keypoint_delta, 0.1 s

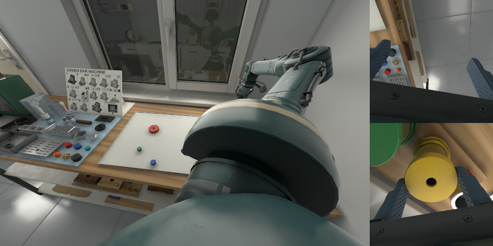R 329 388 625, 0 100 0, -69 0 -73, 68. L -405 164 114, 0 100 0, -50 0 -87, 110. Base. Head -60 40. Camera 516, 0 64 77, 100 0 0

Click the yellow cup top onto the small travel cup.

R500511500492500492508500508 L500500500 B500500500
